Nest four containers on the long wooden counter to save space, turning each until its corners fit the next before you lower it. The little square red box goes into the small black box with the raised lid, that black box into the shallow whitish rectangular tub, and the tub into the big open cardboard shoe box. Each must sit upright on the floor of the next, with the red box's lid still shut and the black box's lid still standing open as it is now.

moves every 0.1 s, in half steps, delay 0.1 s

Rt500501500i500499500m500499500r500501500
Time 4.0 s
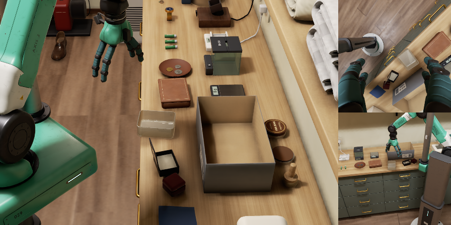C538 R466707567500600500568500573126t518426647i518574647m482574647r482426647e439601511

R506504492t500512500i500488500m500488500r500512500
R513512480500502500500
R528524459500504500500t500510499i500489499m500489499r500511499
R541534440500504500500t500507499i500490499m500490499r500510499
R548542428500506500500t500506500i500489500m500489500r500511500
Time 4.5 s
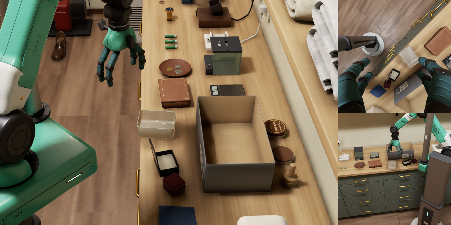C538 R469710561500600500569500572105t518439647i518560647m482560647r482440647e440600510

R551544423500508500500t500506500i500488500m500488500r500512500
R553546418500508500500t500506500i500488500m500488500r500512500
R555546417500506500500t500507500i500495500m500495500r500505500
R554546420500506500500t500508500i500495500m500495500r500505500
R552546420499508498500t500509500i500497500m500497500r500503500
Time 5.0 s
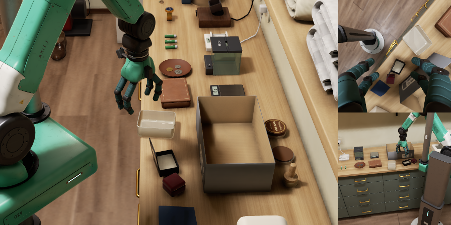C538 R483722540499600501574500568080t518449646i518546647m482546647r482454647e451601504

R552546420499508498500t500500501i500494500m500494500r500506500
R552548420498508501500t500508500i500481498m500481498r500519498
R552552420498508501500t500499500i500499500m500499500r500501500
R551554425499506498500t500511499i500490499m500490499r500510499
R548558428499506498500t500500499i500509501m500509501r500491501
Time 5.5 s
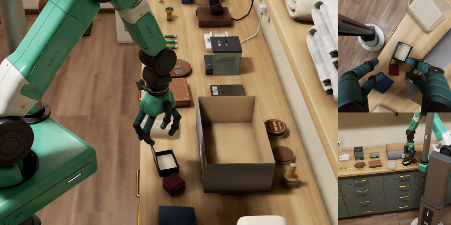C538 R496735519499600500578500562062t518457647i518535646m482535646r482465646e465606498

R545566431t500500499
R540568443500504500500t500497500
R528564459r500496500
R516550475
R507534490
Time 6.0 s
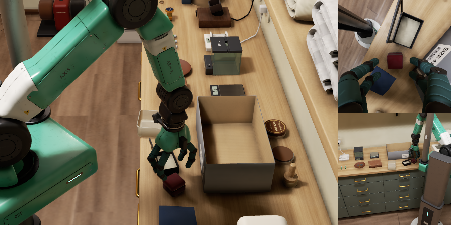C538 R506752505499600500580500560068t518458646i518542647m482542647r482458647e481617492

R503518497
R502510499
hold
R500502500
hold
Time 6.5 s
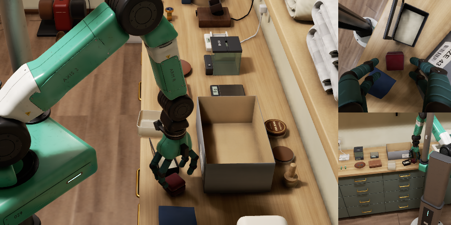C538 R507755504500600500580500560068t518458646i518542647m482542647r482458647e484621492

hold
R500502500
R499514502
R501528504
R501540502
R500544500500498500500
R500536500
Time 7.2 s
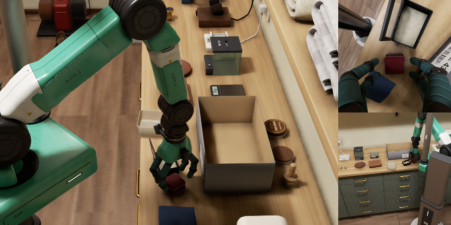C538 R507761504500600500580500560068t518458646i518542647m482542647r482458647e486626494

R501522502
R500512500
R500506500
R500504500
hold
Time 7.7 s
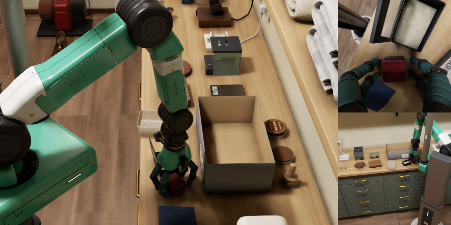C538 R507766504500600500580500560068t518458646i518542647m482542647r482458647e489631495

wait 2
Rt500505500i500495500m500495500r500505500
hold
Rt500505500i500495500m500495500r500505500
Rt500505500i500495500m500495500r500505500
Rt500505500i500495500m500495500r500505500
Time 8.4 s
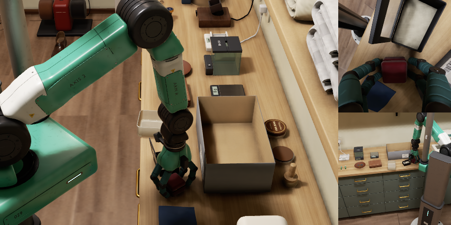C538 R507767504500600500580500560059t518462646i518538647m482538647r482462647e489631495

Rt500505500i500495500m500495500r500505500
Rt500505500i500495500m500495500r500505500
Rt500505500i500495500m500495500r500505500
Rt500499500i500499500m500494500r500505500
Rt500502500i500496499m500496499r500503499
Rt500506499i500491498m500491498r500508498
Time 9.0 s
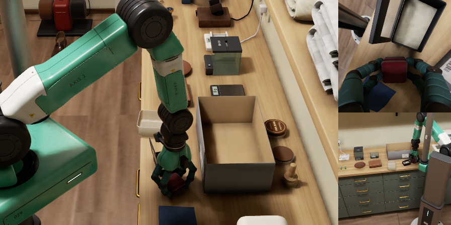C538 R507767504500600500580500560048t518468647i518532647m482531647r482468647e489631495

Rt500510498i500486497m500487497r500513497
R500490500500502500500t500510498i500486497m500486497r500515497
R500474500500506500500
R500456500500522500500
R499442502500546500500
R499438504500564500500
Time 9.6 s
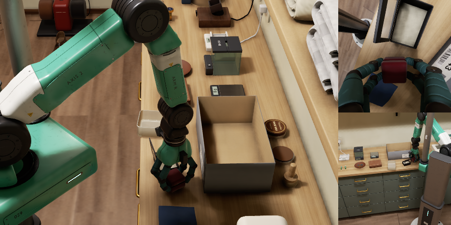C538 R507760504500600500586500551045t518469647i518531647m482531647r482469647e487627494

R499442504500572500500
R498448507500574500500
R497448511500576500500
R497452518498574501500
R496454522498574501500
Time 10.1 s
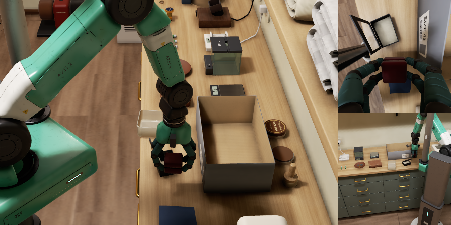C538 R506746506500600500599500488045t518469647i518531647m482531647r482469647e479615492

R494464531500576500500
R491480540500576500500
R489498547500576500500
R489514549500576500500
R490528545500574500500
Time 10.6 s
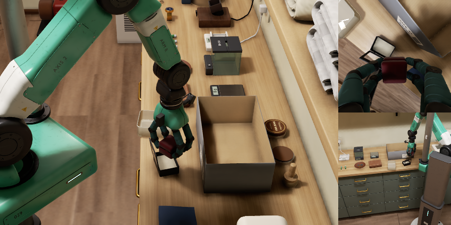C538 R504740516500600500570500428045t518469647i518531647m482531647r482469647e473611495

R491542540500574500500
R493552533502560499500
R495562524502536499500
R498556515502514499500
R498540507
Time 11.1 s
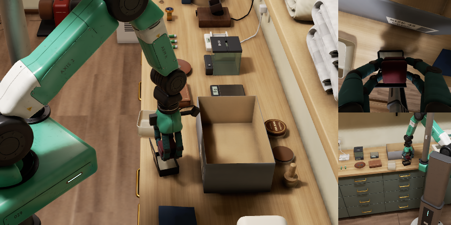C538 R502753525500600500528500404045t518469647i518531647m482531647r482469647e476620504

R499522502500500500500
R499512498
hold
hold
hold
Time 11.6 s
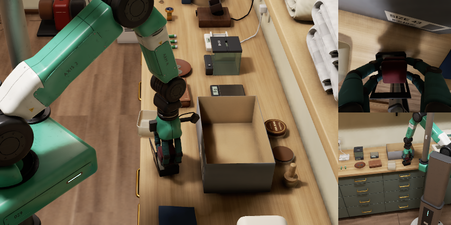C538 R502757525500600500527500404045t518469647i518531647m482531647r482469647e478625507

R500500500
R498504501
R498506501
R500508500
R500508500
R499510498
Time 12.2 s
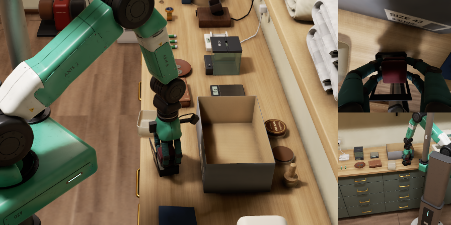C538 R502759525500600500527500404045t518469647i518531647m482531647r482469647e478626507

R500510500
R500510500
R500508500
hold
hold
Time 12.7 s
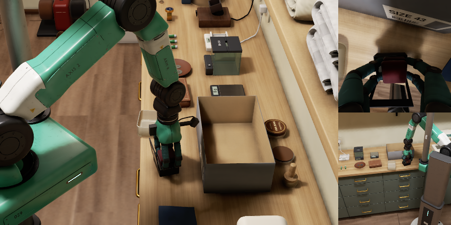C538 R502761525500600500527500404045t518469647i518531647m482531647r482469647e479628508

Rt500507498i500490498m500490498r500510498
Rt500502499i500496499m500496499r500503499
Rt500499500i500501500m500501500r500499500
Rt500497500i500503500m500503500r500497500
Rt500495500i500505500m500505500r500495500
Rt500494500i500507500m500507500r500494500
Rt500496500i500505500m500505500r500496500
Ri500502500
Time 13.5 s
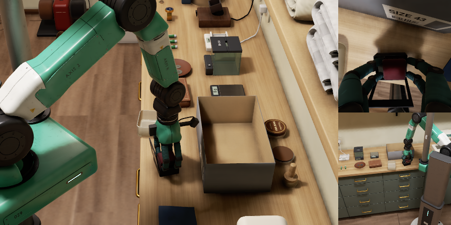C538 R502761525500600500527500404055t518464646i518535647m482535647r482464647e479628508

hold
R501504498
R502508493
R502512493
R499514496
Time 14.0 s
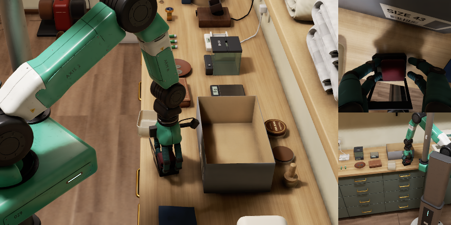C538 R502762524500600500527500404059t518462646i518538647m482538647r482462647e480629508

R500512500
hold
R500502500
hold
hold
hold
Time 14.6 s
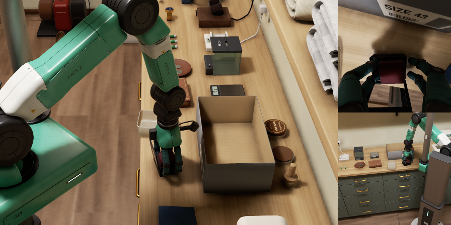C538 R502764524500600500527500404059t518462646i518538647m482538647r482462647e481631508

Rt500505500i500495500m500495500r500505500
hold
Rt500505500i500495500m500495500r500505500
Rt500505500i500495500m500495500r500505500
Rt500501500i500499500m500495500r500501500
Rt500503499i500495499m500495499r500505499
Rt500509498i500486497m500487497r500514497
Rt500515496i500478494m500479494r500522494
R501490504500496500500t500516496i500477494m500478494r500523494
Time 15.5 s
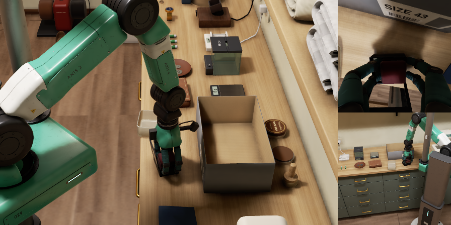C538 R502764524500600500527500404048t518468646i518532646m482532647r482468647e481631508

R498474509500486500500i500478494
R497462518500470500500
R492462529500456500500
R493468540500446500500
R492474544500442500500
